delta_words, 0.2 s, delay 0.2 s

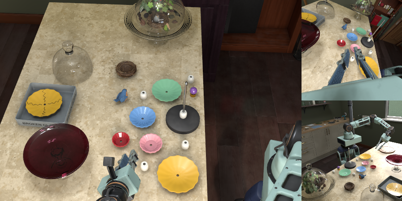R -70 985 598, 11 51 86, 85 -50 18, 20. Base. Camera 1143, 0 77 64, 100 0 0

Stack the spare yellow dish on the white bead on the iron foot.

R right 48 down 7 near 47 tipnear 1 tipright 18
